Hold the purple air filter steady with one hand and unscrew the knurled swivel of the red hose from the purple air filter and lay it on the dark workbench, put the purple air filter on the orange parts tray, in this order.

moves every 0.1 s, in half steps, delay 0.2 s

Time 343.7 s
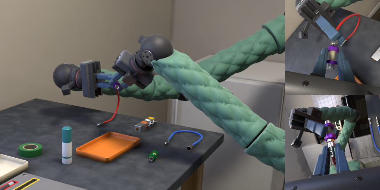C516 R483588598581498441502600498012e543608700 L481589591448561560581557512020e612618520

R499504503488502585500
R498504501488502585500
R496500502487500583500 L502496504
R495498503487500583500
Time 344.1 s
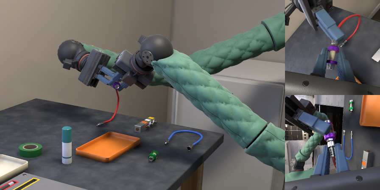C516 R483590598569538439445583490012e539601712 L481589591448560561581558512020e612619520

R495498503486502582500
R495496503485502584500e507516553
R496494502485502584500
R496494502485500584500
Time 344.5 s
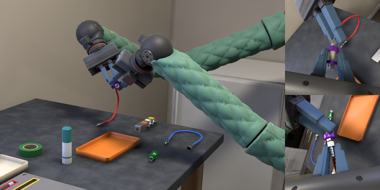C516 R482591598535566433407535485012e539602726 L481589591448560561581558512020e612619520

R496494502487500583500 L501500502
R496492502487500583500
R498492501486500582500e532546540
R498492501485500584500e543568527
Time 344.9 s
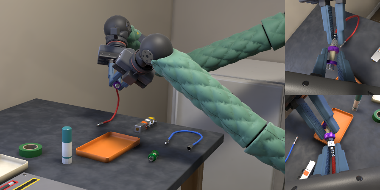C516 R480591598496569428403480485012e541605736 L481589591449560561581557511020e612618520

R498492501485500584500e549574524
R500492500486500582500
R501490502486500582500
R503492501488498572500
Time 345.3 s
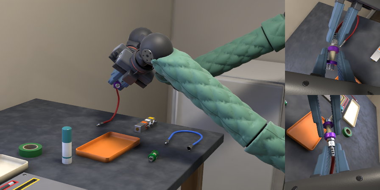C516 R479590598459547422433426491012e549617744 L481589591449561561581557511020e612618520

R505494502492498554500
R505496502495498530500
R504498500
R504498500498500501500
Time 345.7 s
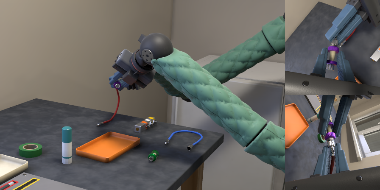C516 R479589598442513420481402498012e559629748 L482589591449561561582557511020e612618520

hold
hold
R501496502500500500500
hold
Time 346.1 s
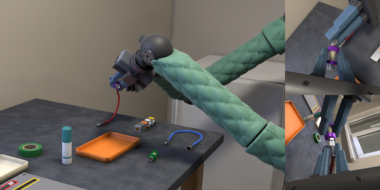C516 R479589598441511420483401499012e560630748 L482589591449561561581557511020e612618520

hold
hold
R504498503499500498510
R504498503499500498508
hold
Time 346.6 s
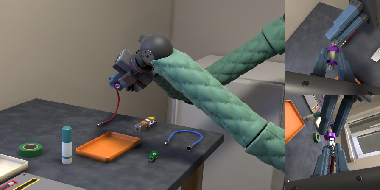C516 R478588598441511420484401498012e560630748 L481589591449560561581557511020e612618520

hold
hold
R504500498501498484500
R504502495504498464500
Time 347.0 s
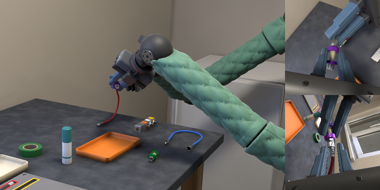C516 R479588598441511420484401498020e560630748 L481589591448561560581557512020e612618520

R504500495508498437500
R504502498513498412500
R505502502515498400500
R510502502517498394500
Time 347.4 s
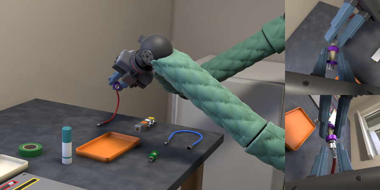C516 R479590597453539421444417493020e552620745 L481589591448561560581557512020e612618520

R510500502517498394500
R510496502516498392500e464452417
R511498503516498392500e471462409
R511496503515498395500e479470407
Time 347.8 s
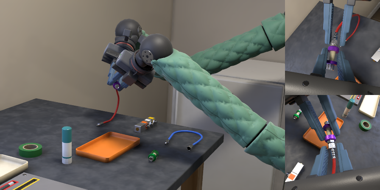C516 R480590597498568427403482486020e542607733 L481589591448561560581557512020e612618520

R511494503515498395500e484474405
R510494502515498395500e490480404
R510492502515498395500
R508492503515498395500
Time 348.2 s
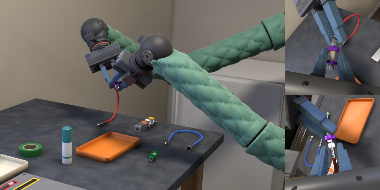C516 R482590597550557435419557487020e539602716 L481589591448561560581557512020e612618520

R508490503515498395500
R506490503515498395500
R504490503514498409500
R504494503510498429480 L502496504
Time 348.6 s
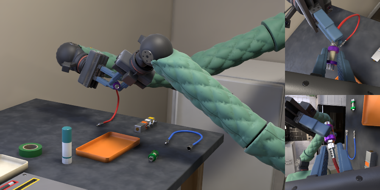C516 R483589597578519440473596494020e540603705 L481589591448561560581557512020e612618520

R504492503505500457500
R504496503502500483500
hold
R501498502500500500500
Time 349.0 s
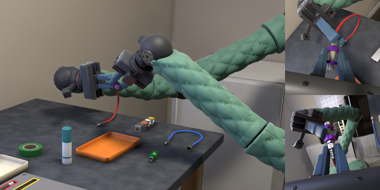C516 R483588597580487441517599501012e545610700 L481589591449561560581557512020e612618520

R501498502498500513500
R502500504495500530500
R504500503491502557500
R504502503489502578500e478456509
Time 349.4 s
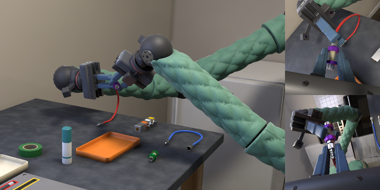C516 R483588597580491441511599500012e545610699 L481589591448561560581557512020e612618520

R501502502486502591500
R499502503486500593500
R497504504486500593500
R496502502486502593500
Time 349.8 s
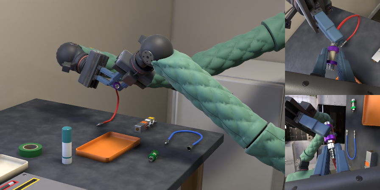C516 R483589597570536439448585491013e540603708 L481589591448560561581558512020e612619520

R495500503487502595500
R495498503486502593500e506514558
R495496503485500592500
R496496502484500594500
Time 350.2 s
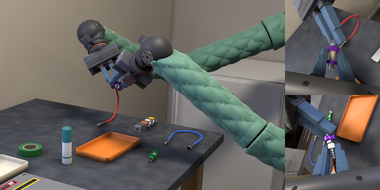C516 R482590597533567433406531485013e539603723 L481589591449560561581557512020e612619520

R495494503485500596500
R496494502485500592500e529542555
R496494502484500590500
R496494502483500592500
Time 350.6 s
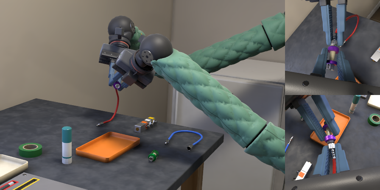C516 R480590597485565426408463486013e544609737 L481589591449561561581557511020e612618520

R496492502485500592500
R498490501486500593500
R501490502487500595500
R503490501485500596500
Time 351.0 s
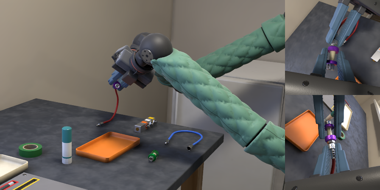C516 R479589597449533421452412494012e553621747 L481589591449561560581557511021e612618520

R504490500486500582500e566588479
R504492500491500561500e563580460
R503494501494500537500e544554463
R503496501495500516500
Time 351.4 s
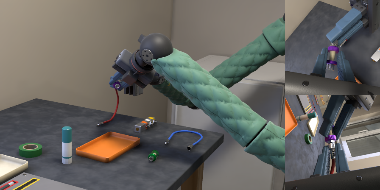C516 R479588597441492420510401502012e567639744 L481589591449561560581557511020e612618520

hold
hold
R501496502499498498510
R503496501499498498508
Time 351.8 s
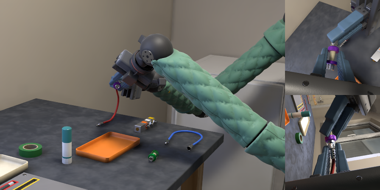C516 R479588597442487420518402503012e570643742 L481589591449561561581557512020e612618520

hold
hold
R501498502500500496500
R499500503502500474500e488492490
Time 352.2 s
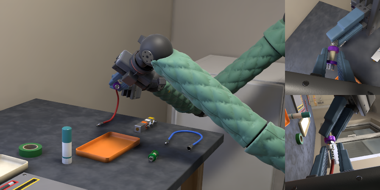C516 R479588597442487420517402504020e570642742 L481589591448561560581557512020e612618520

R499502503508500446500
R500502500513500417500
R503502501517498394500
R507504501518498382500
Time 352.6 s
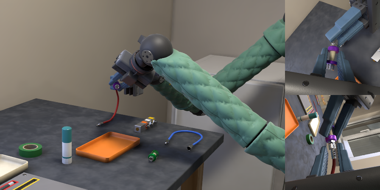C516 R478589597442512420481402499020e564637740 L481589591448561560581557512020e612618520

R509504504518498380500
R511504503518498382500
R509500504518496384500e448434419
R511498503518496384500e460442406
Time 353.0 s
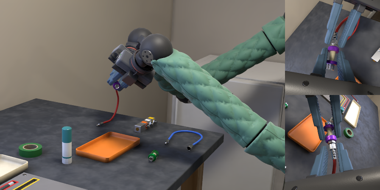C516 R480590597476560424413451489020e550621731 L481589591448561560581557512020e612618520

R513496502518498382500e467448402
R513494504519498382500e476454402
R512494505518498382500e485462402
R511490503517498385500e494470406
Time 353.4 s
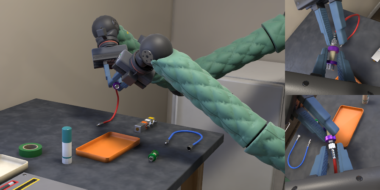C516 R482590597536565433408536486020e543611713 L481589591448561560581557512020e612618520

R510492502517498385500e503482410
R508490503516498383500e510496416
R505490502515498391500e516506435
R505490502514498409500e508504471
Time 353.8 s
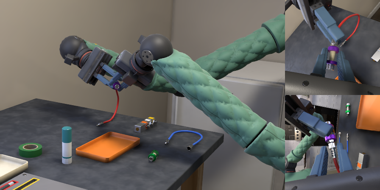C516 R483589597577522440468594493020e545609697 L481589591448561560581557512020e612618520

R504492503510498436480e502500495
R501494506505500466500
R501496502
hold
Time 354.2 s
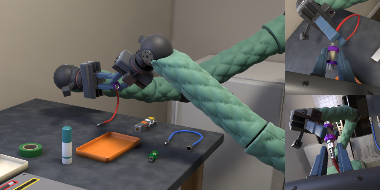C516 R483588597580488441516599501017e547612695 L481589591448561560581557512020e612618520

R503498501500500504500
R503498501498500522500e481464499
R504500503493502542500e468450517
R502502504489502569500
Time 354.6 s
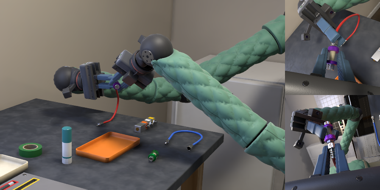C516 R483588597580488441515599501012e547613695 L481589591448561560581557512020e612618520

R502502504488502585500
R501502502487500592500
R498502501486500593500
R498502501485500592500
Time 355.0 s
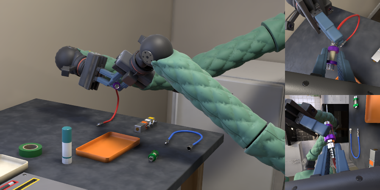C516 R483589597575526440463593493012e542605703 L481589591448560561581557512020e612619520

R496502502485502592500
R495500503486502593500e504510555
R495498503486500593500
R496496500485500592500
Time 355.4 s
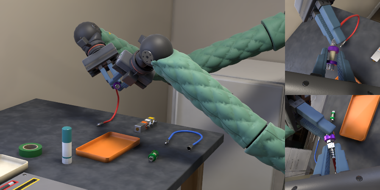C516 R482591597538565434409539486012e540604720 L481589591449560561581557512020e612618520

R496496500485500592500
R496494502485500592500
R496494502486500593500e535554545
R496492502486500593500e545570530
